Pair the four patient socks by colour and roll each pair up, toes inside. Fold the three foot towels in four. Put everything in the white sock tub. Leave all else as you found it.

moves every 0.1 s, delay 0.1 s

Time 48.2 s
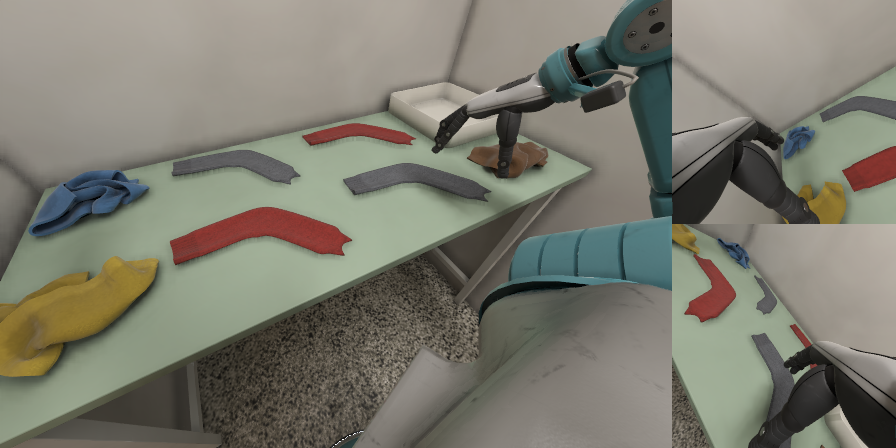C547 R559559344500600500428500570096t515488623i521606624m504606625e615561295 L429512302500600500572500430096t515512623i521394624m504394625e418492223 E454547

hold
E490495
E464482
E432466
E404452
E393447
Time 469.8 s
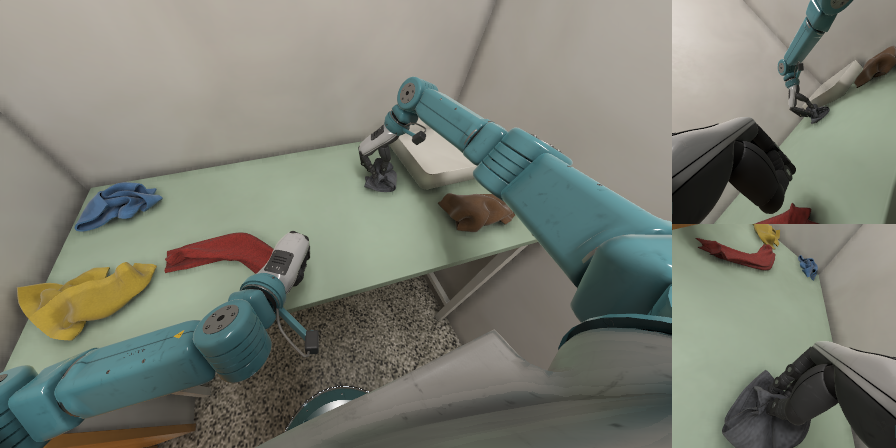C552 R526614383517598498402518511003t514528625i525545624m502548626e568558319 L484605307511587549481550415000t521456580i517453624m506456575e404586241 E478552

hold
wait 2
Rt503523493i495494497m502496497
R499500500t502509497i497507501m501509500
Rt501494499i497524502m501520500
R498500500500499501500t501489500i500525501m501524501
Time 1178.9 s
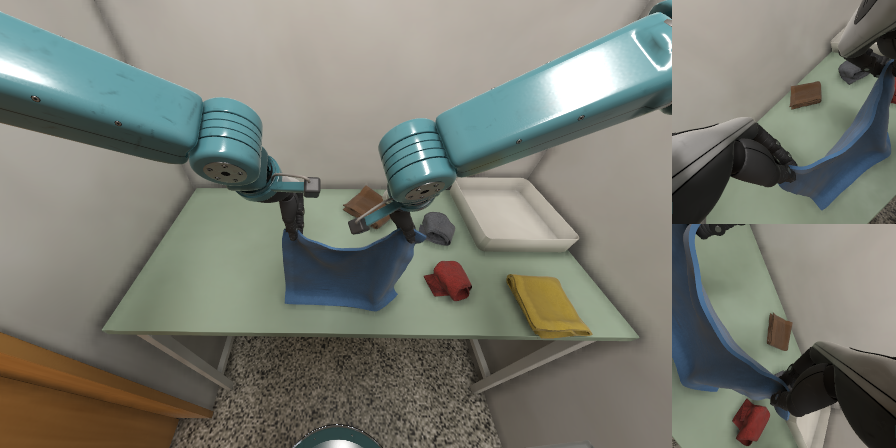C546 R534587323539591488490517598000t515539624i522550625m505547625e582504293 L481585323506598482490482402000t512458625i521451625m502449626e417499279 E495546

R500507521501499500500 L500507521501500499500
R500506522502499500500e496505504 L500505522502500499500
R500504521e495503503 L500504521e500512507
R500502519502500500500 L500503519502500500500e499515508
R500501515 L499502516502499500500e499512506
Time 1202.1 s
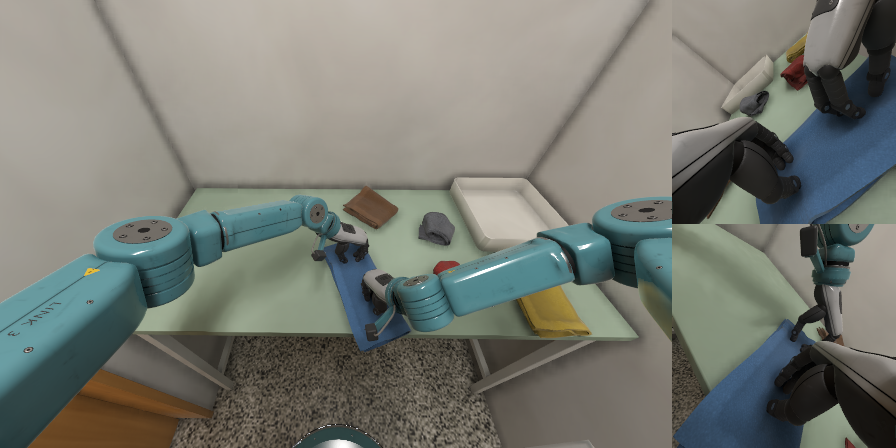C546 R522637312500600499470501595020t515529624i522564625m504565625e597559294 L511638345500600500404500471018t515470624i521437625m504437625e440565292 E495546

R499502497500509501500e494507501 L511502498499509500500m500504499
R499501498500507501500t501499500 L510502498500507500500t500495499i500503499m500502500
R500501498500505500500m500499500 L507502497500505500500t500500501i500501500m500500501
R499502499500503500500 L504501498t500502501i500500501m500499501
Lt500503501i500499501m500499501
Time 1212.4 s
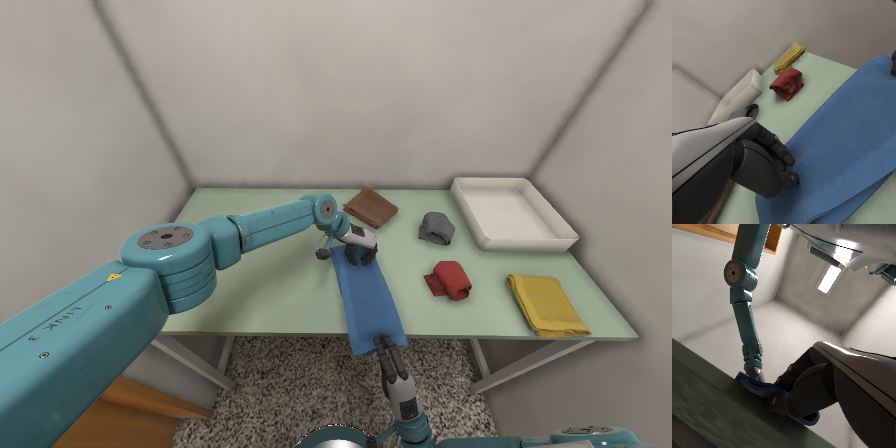C546 R524640291474505596499400505003t515533626i521552626m504551627e586611242 L516638343500600500401500483009t515465624i521442625m504441625e448567291 E495546

Rt505540482i498475488m501487493
hold
hold
hold
R500497502498501499500 L499496500500499499500
R500493503496502498500 L498489500500497499500
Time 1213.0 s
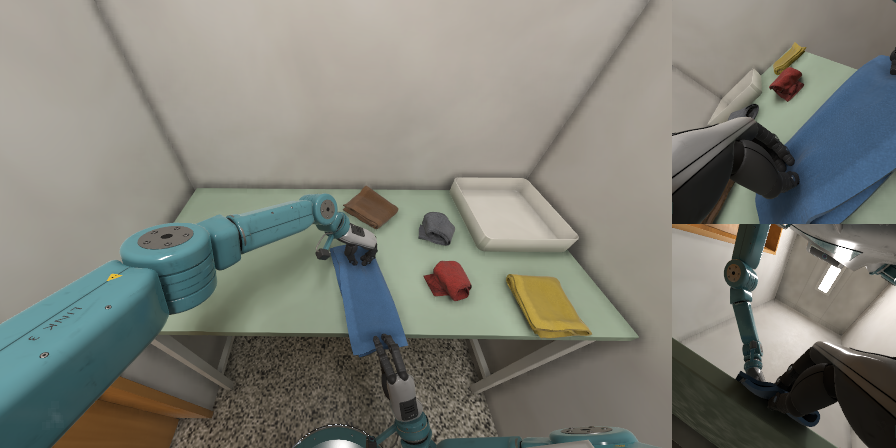C546 R524640291474505596499400505001t515535626i522551626m502551626e586611242 L516638343500600500401500483009t515465624i521442625m504441625e448567291 E495546

R499489506493502498500 L496481501500495498500
R498485508490502498500 L494475501500493497500t500503500i500496500m500497500
R497481512489502497500 L489473501501491496500t500505500i500495500m500495500
R497478515488502497500 L485475500501490496500
R497477519487502497500 L480478498501488496500
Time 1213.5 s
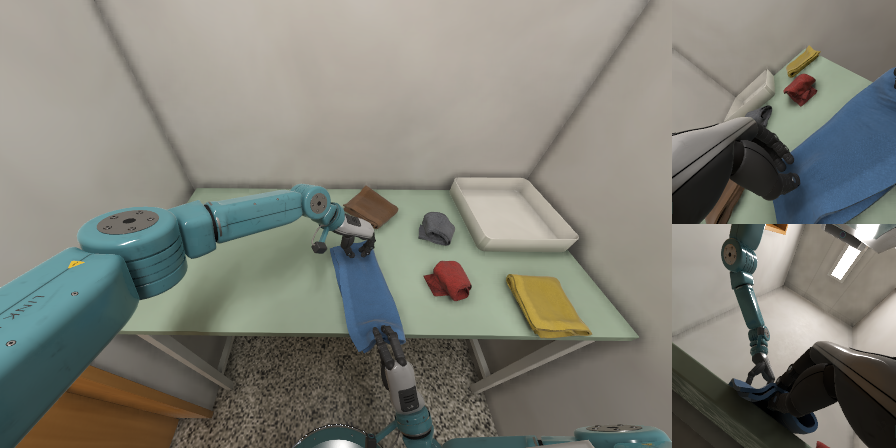C546 R523634295478520596495402519001t515534626i522551626m502550626e594607242 L513628343504600501404504473016t515468624i521438625m504438625e436561293 E495546

R496478522487502497500 L475481497501487496500
R496478525487501497500 L469483495501487496500e458483494
R496477527487501497500 L465484494502486496500
R496477529487501497500e507490516 L463485493502486497500
R496476529487501498500e503491519 L462486492501486497500
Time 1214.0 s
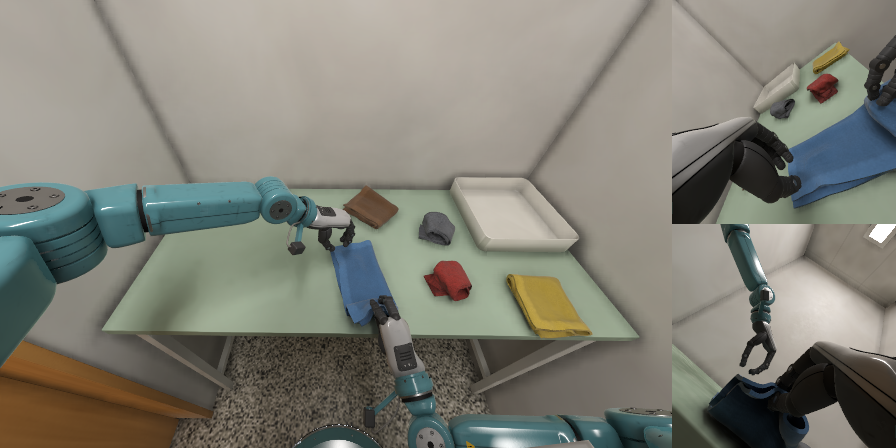C547 R520622310482544588491410543001t515534626i522550626m503550626e600600250 L498616345510599506413512452020t515471624i522436625m504436625e414549294 E495546

R496476528487502498500e501492519 L463487491501486496500
R496475527487502497500 L464488492502486496500
R496474526487501498500 L467488492503487497500
R496474524486501498500t505540481 L470490492503488497500
R497472523486502498500 L473490493503489497500
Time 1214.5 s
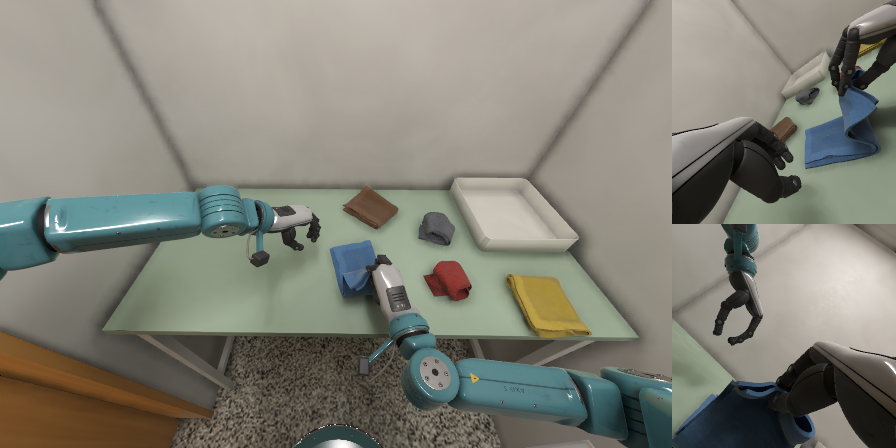C546 R520611321487564576489423563001t515534626i522550626m503550626e602598257 L481611338514598514429520433020t515471624i521436625m504436625e395549281 E495546

R497471523485502498500e487490533 L474490493503489497500
R496470524485502498500e485487537 L475490493503489497500
R496469524485502497500e482484537 L476490492504489497500
R496467523485502498500e479482536 L476491492504489498500
R497467521485502498500e478480535 L477492491504489498500
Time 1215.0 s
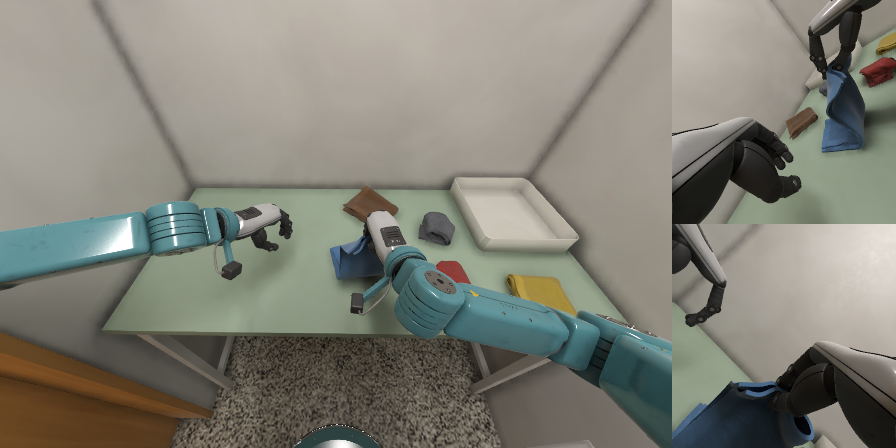C546 R518596333492582557488443581001t515534626i522550626m503549626e595592274 L467605334516596523445528421020t515471624i521436625m504436625e383553269 E495546

R497467520485502498500e477478534 L478492491504490497500
R497467518486502498500 L479492491505491497500
R497468514487502498500 L480493490505491498500
R498469511487503499500 L482493489505491498500
R499470505488503499500 L483493489506491498500
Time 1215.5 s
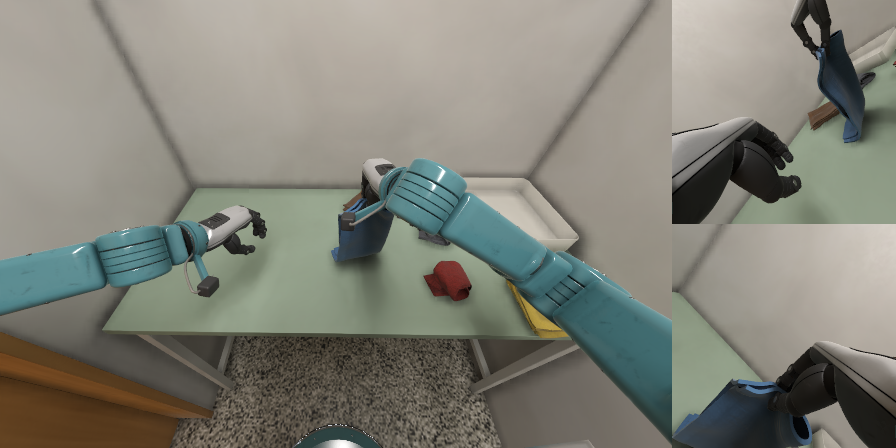C546 R517579341497594534490466593001t515534626i522550625m503549625e583580291 L455600330516593534461537415020t515471624i521436625m504436625e375555257 E495546

R501471499490503499500e484475518 L484493488506492498500
R502474489492503499500e496469515 L486494487506493498500
R503477483493504500500e511457514 L489495488505494498500
R505483483495503500500e517457510 L492496490504496499500
R505489487496502499500e515467505 L495498493503497500500
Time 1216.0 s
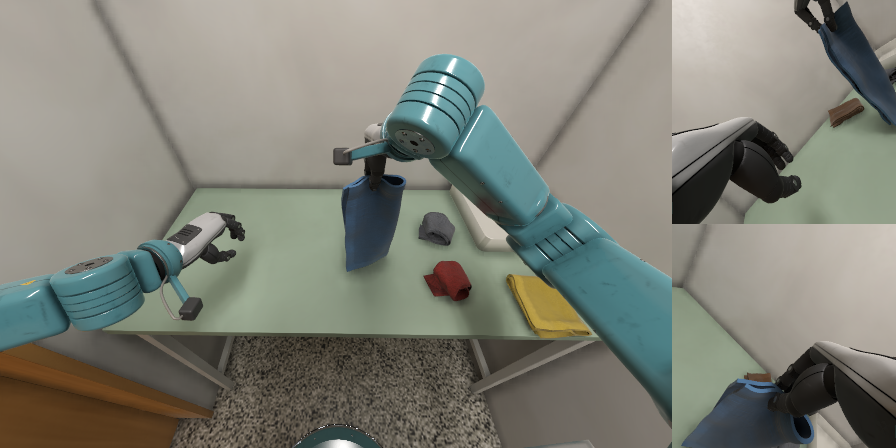C546 R517565338499598517495483598001t515534626i522550625m503549626e578564300 L447597324514588545475547415020t515471624i521436625m504436625e371556247 E495546

R502495493498501500500e507482502 L497499497
R500498498499501500500
hold
hold
R500500500
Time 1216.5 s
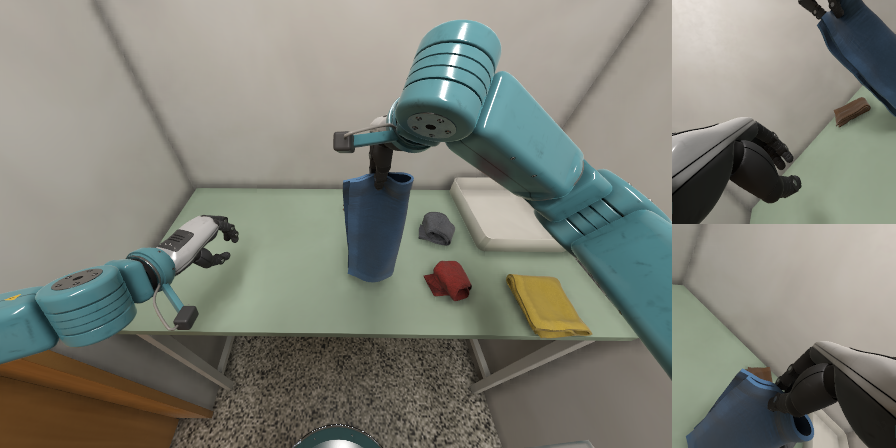C546 R518562335500599514497486599001t515534626i522550625m503549626e582555301 L446596322512587548477549416020t515471624i521436625m504436625e370556244 E495546

hold
hold
hold
hold
hold
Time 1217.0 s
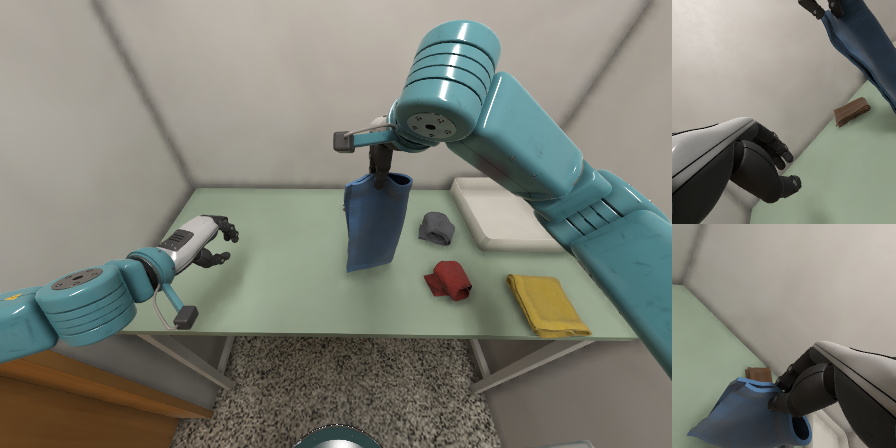C546 R518562335500599514497486599001t515534626i522550625m503549626e582555301 L446596322512587548477549416020t515471624i521436625m504436625e370556244 E495546

hold
hold
hold
hold
hold
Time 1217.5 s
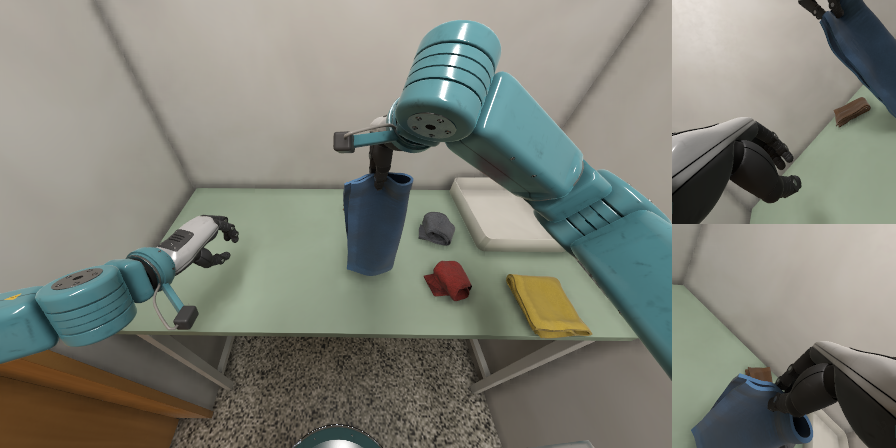C546 R518562335500599514497486599001t515534626i522550625m503549626e582555301 L446596322512587548477549416020t515471624i521436625m504436625e370556244 E495546

hold
hold
hold
hold
hold
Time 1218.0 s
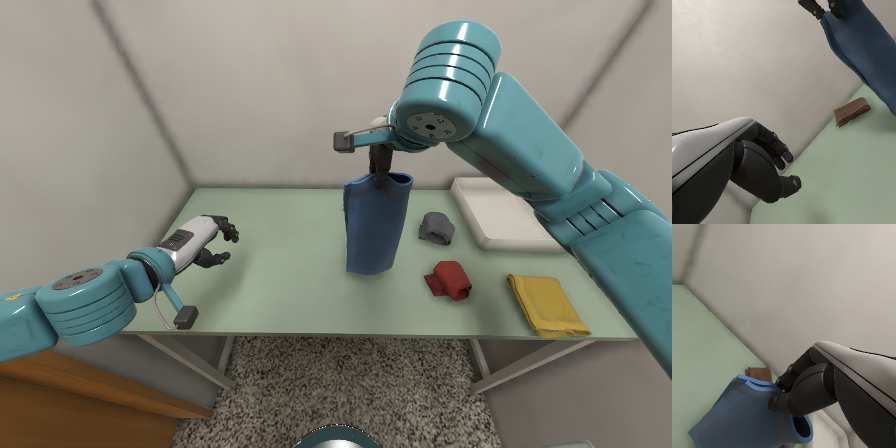C546 R518562335500599514497486599001t515534626i522550625m503549626e582555301 L446596322512587548477549416020t515471624i521436625m504436625e370556244 E495546

hold
hold
hold
hold
hold
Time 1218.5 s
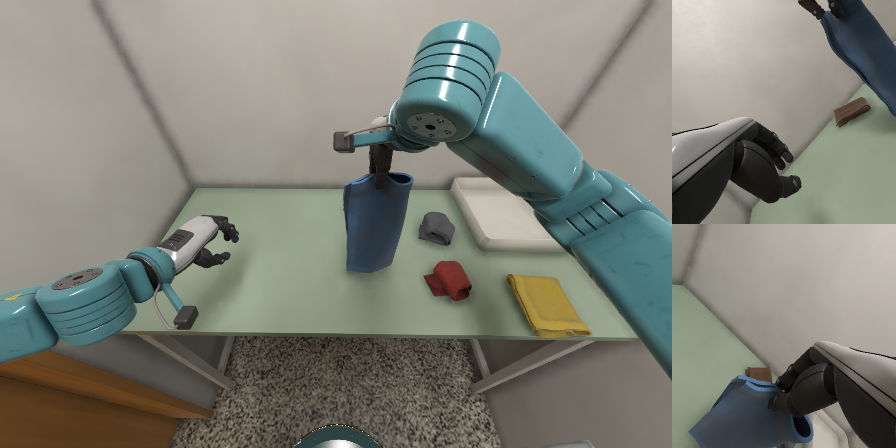C546 R518562335500599514497486599001t515534626i522550625m503549626e582555301 L446596322512587548477549416020t515471624i521436625m504436625e370556244 E495546

hold
hold
hold
hold
hold
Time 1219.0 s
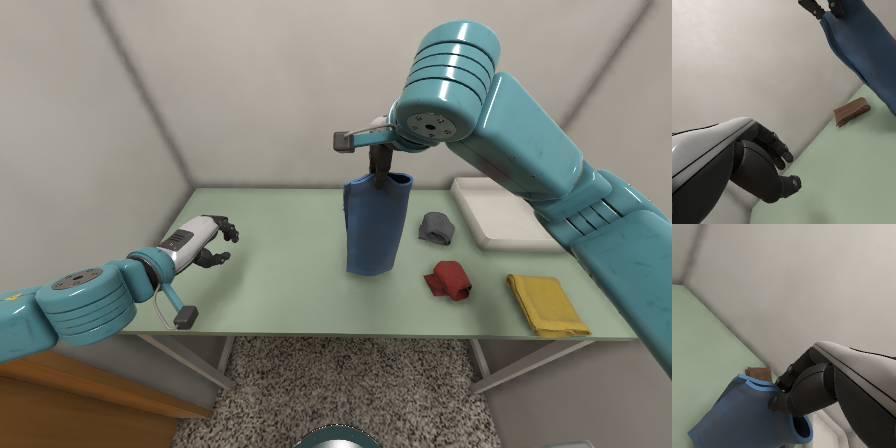C546 R518562335500599514497486599001t515534626i522550625m503549626e582555301 L446596322512587548477549416020t515471624i521436625m504436625e370556244 E495546

hold
hold
hold
hold
hold
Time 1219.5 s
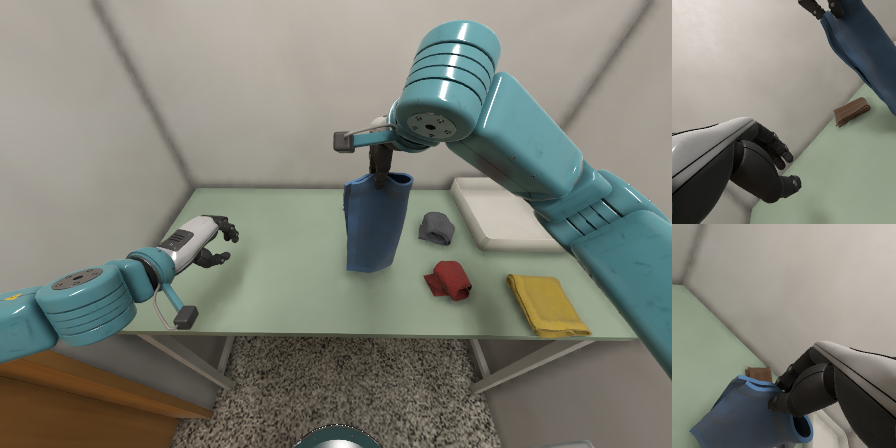C546 R518562335500599514497486599001t515534626i522550625m503549626e582555301 L446596322512587548477549416020t515471624i521436625m504436625e370556244 E495546

hold
hold
hold
hold
hold
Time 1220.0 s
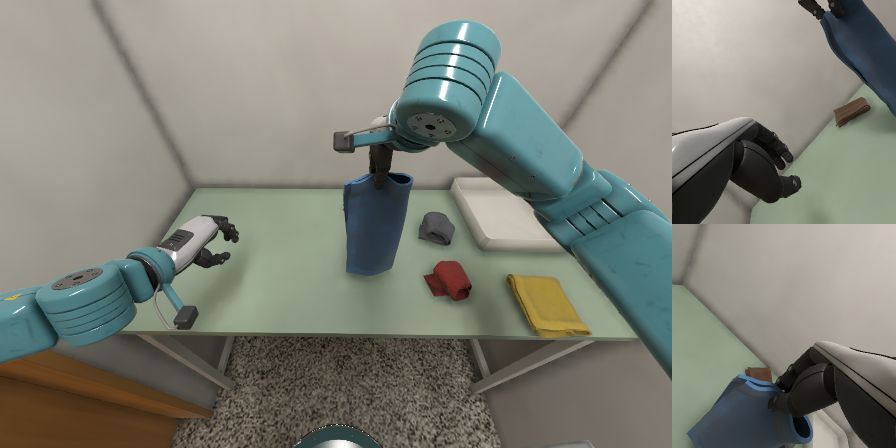C546 R518562335500599514497486599001t515534626i522550625m503549626e582555301 L446596322512587548477549416020t515471624i521436625m504436625e370556244 E495546

hold
hold
hold
hold
Le500505497
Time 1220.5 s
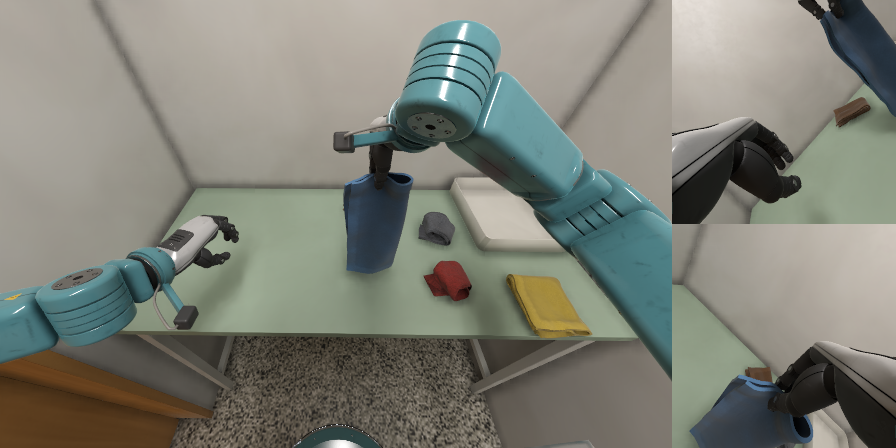C546 R518562335500599514497486599001t515534626i522550625m503549626e582555301 L446596322512587548477549416020t515471624i521436625m504436625e370556244 E495546

Le501513494
Le502518492
Le503520491
Le504521491
Le505522491
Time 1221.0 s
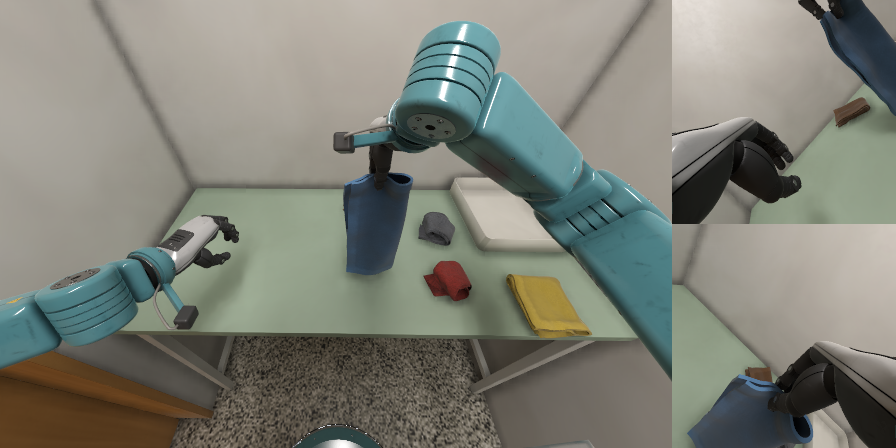C546 R518562335500599514497486599001t515534626i522550625m503549626e582555301 L446596322513587548477549416020t515471624i521436625m504436625e371563242 E495546

Le507524491
Le508525490
Le511527489
Le513529489
Le516531489
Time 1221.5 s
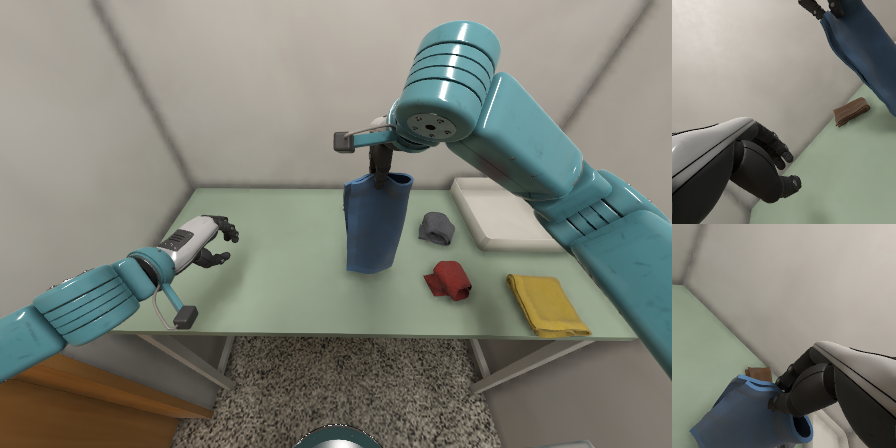C546 R518562335500599514497486599001t515534626i522550625m503550626e582555301 L446596322513587548477549416020t515471624i521436625m504436625e375575237 E495546

Le519533489
Le523534488
Le528534489
Le532534490
L500501500500500500500e536534491
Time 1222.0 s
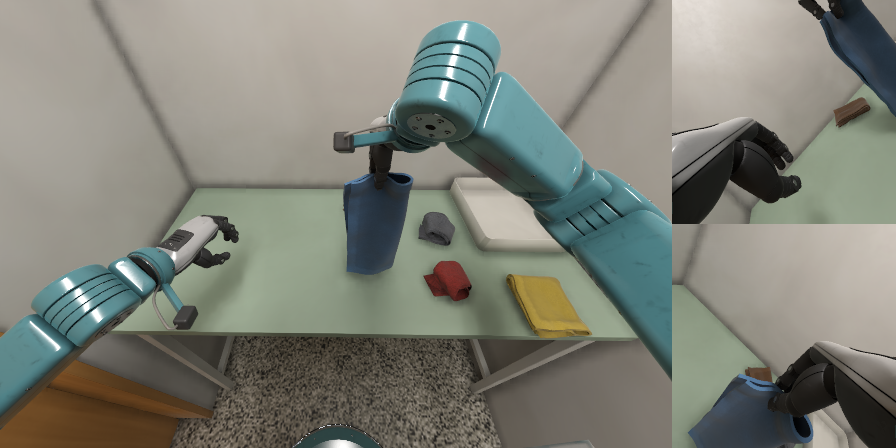C546 R518562335500599514497486599001t515534626i522550625m503550626e582555301 L446596322513587548477549416020t515471624i521436625m504436625e386592231 E495546

Le534529493
hold
hold
hold
hold
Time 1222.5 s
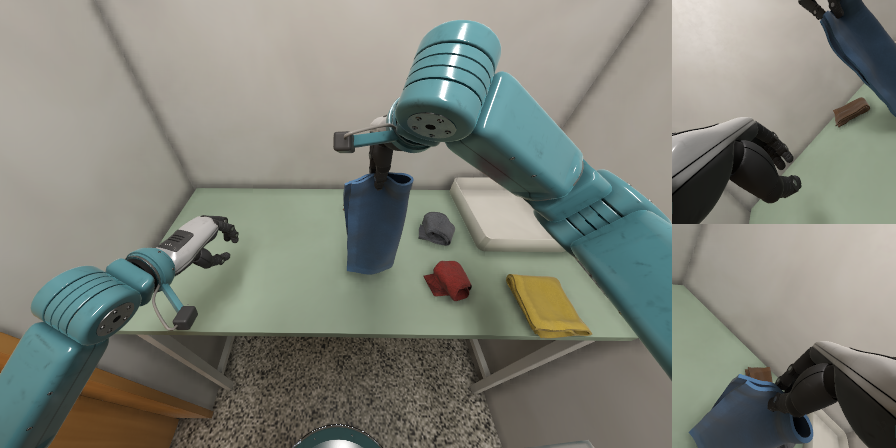C546 R518562335500599514497486599001t515534626i522550625m503549626e582555301 L446596322513587548477549416020t515471624i521436625m504436625e398603228 E495546

hold
hold
hold
hold
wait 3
B496500500
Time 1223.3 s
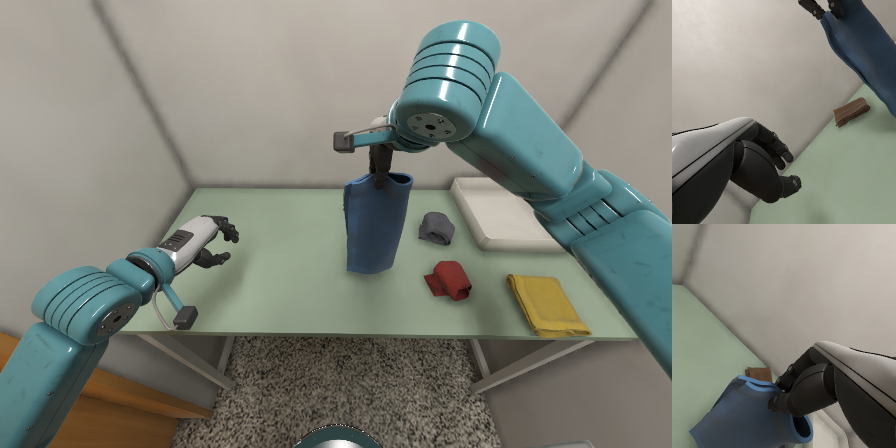C546 R518562335500599514497486599001t515534626i522550625m503550626e582555301 L446596322513587548477549416020t515471624i521436625m504436625e398603228 E495546

B484500500
B468500500
B455500500
B449500500
B451500500
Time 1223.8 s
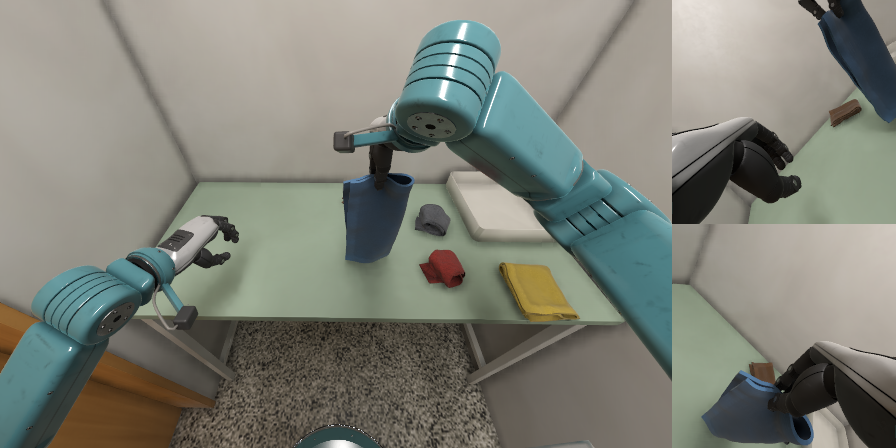C546 R519561334500599514496486599001t515534626i522550625m503550626e583554301 L447595321512587548478549416020t515471624i521436625m504436625e399602226 E495546

B460500500
B474500500
B490500500
hold
hold
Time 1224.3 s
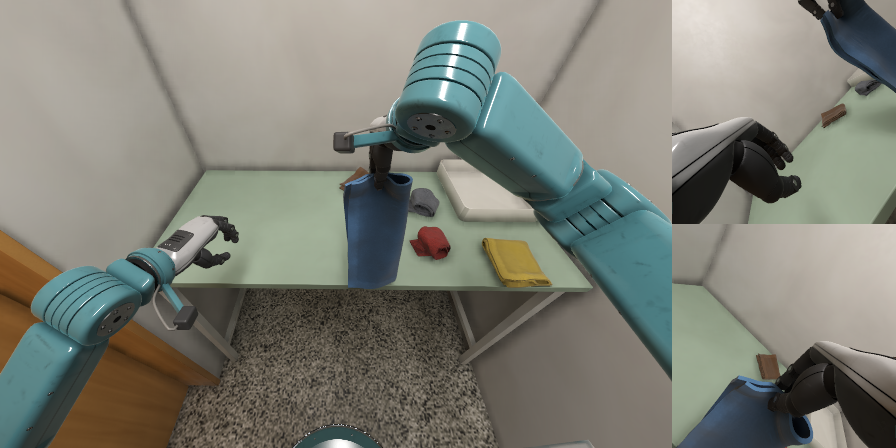C546 R519561341500599514497486599001t515534626i522550625m503550626e583554309 L447595328513587548478550416020t515471624i521436625m504436625e398602235 E495546

hold
hold
hold
hold
hold
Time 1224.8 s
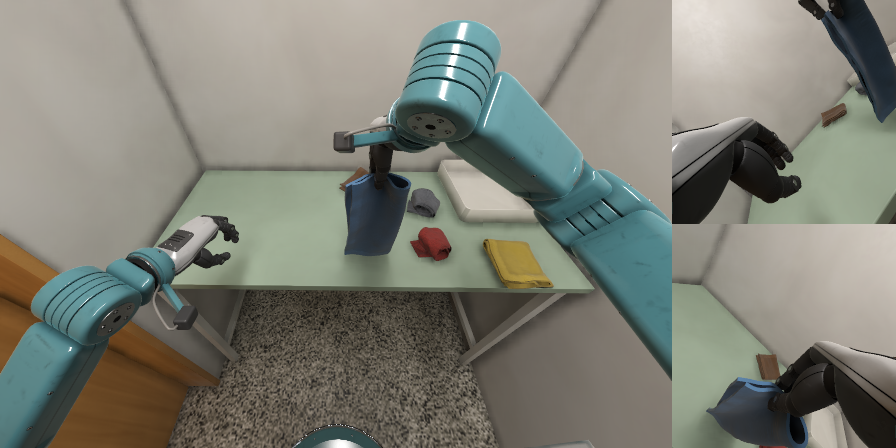C546 R515562339500599514496486599001t515534626i522550625m503550626e579555307 L443596326512587548478549416020t515471624i521436625m504436625e396603232 E495546

hold
hold
R500500497501500500500e503497500
R501500492502501500500e506494500
R502501487503501500500e508491499
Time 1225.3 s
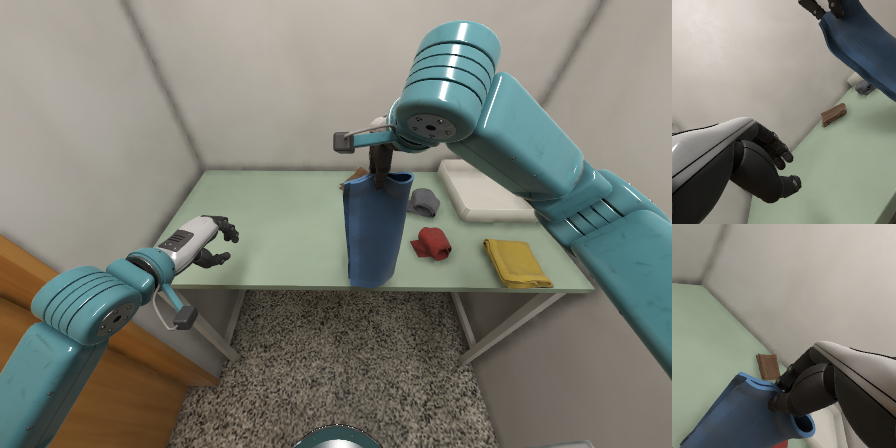C546 R515562339500599514496486599001t515534626i522550625m503550626e580555307 L443596326512587548478549416020t515471624i521436625m504436625e396603231 E495546

R501503484504501500500e510488498
R501505482504501500500e510486498
R501506481504501501500e508486498
R502507482503501501500e507488499
R502508484502501500500e505490500
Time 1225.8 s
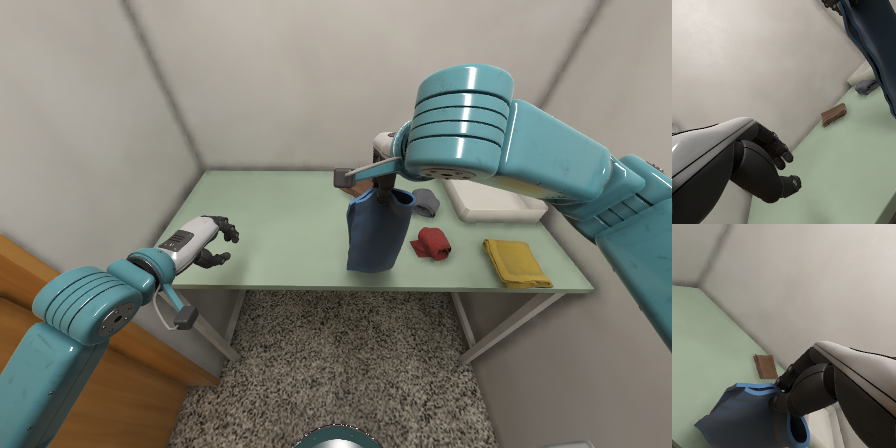C546 R516565331500598522498478598001t515534626i522550625m503550626e584549306 L443596326512587548478549416020t515471624i521436625m504436625e396603231 E495546

R502509486e503493500
R501510488e502494499
R501512489500500500500e504495499
R501514490e504494499
R501516492e504493499
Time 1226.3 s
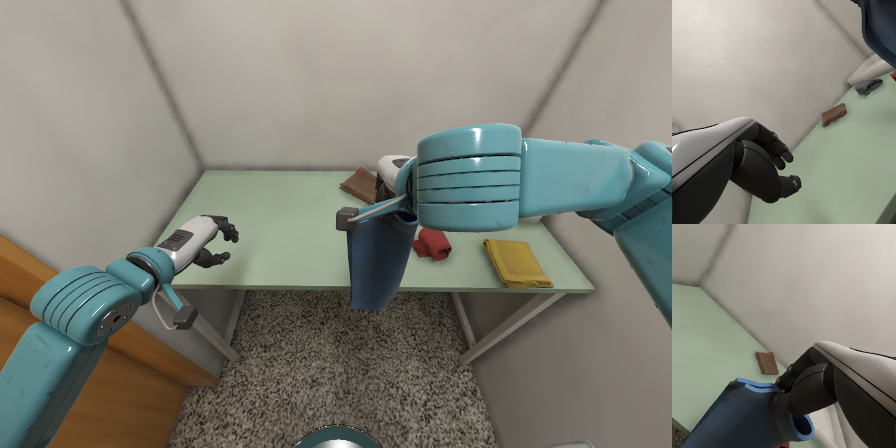C546 R517569324500597524499476597001t515534626i522550625m503550626e586545306 L443596326512587548478550416020t515471624i521436625m504436625e395603232 E495546

R501516494e502493498
R501513496e503494499
R501509497e502496499
Re501498500
R500501500
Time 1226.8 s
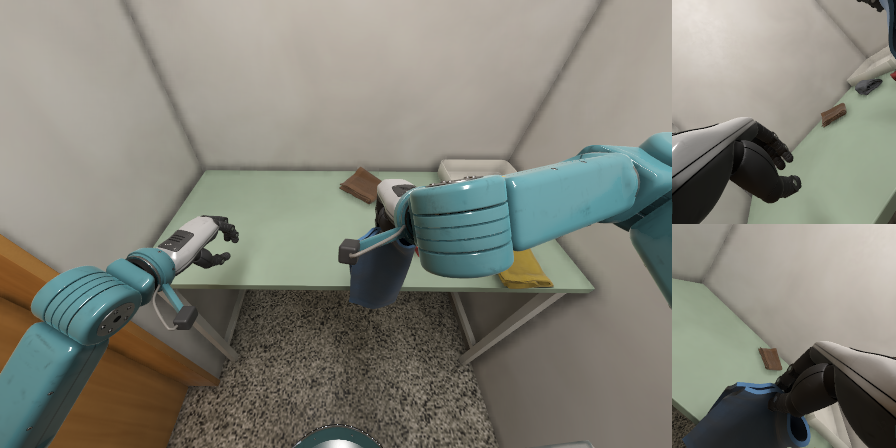C546 R517577321500597524499476597001t515534626i522550625m503550626e588542305 L443596326512587548478549416020t515471624i521436625m504436625e395603232 E495546

hold
R500500500
hold
hold
hold
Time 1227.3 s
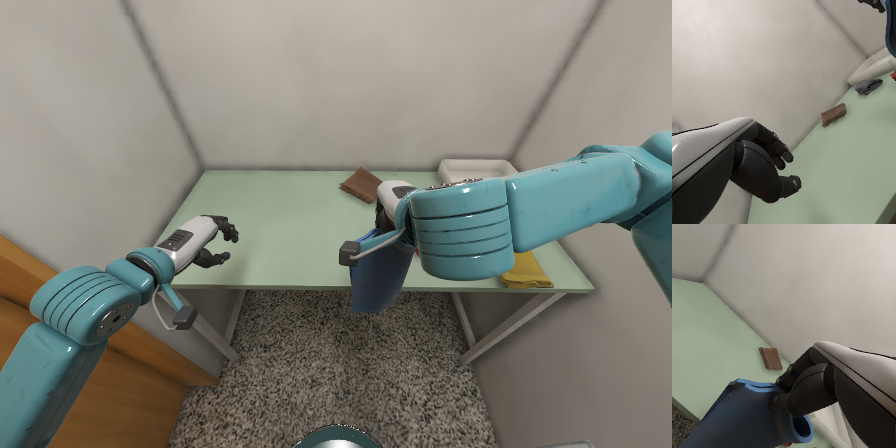C547 R519577318500597524499476597001t515534626i522550625m503550626e589542302 L444596324512587548478549416020t515471624i521436625m504436625e396603230 E495546

hold
hold
hold
hold
hold
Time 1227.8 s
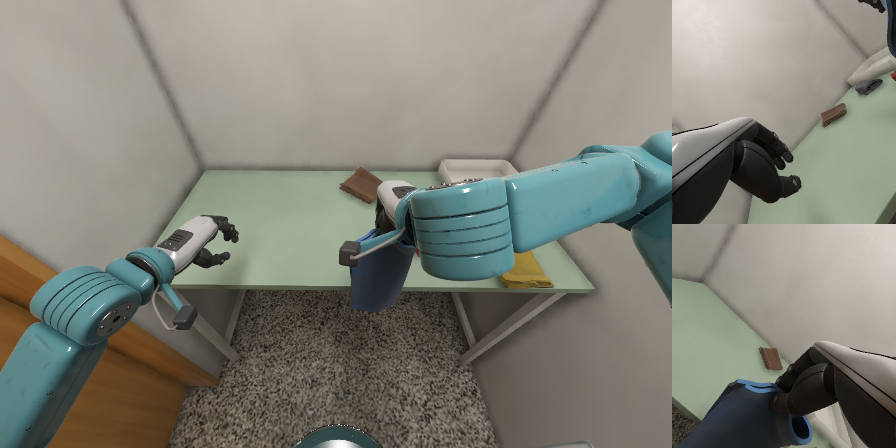C547 R519577318500597524499476597001t515534626i522550625m503550626e589542302 L444596324512587548478549416020t515471624i521436625m504436625e396603230 E495546

hold
hold
hold
hold
hold
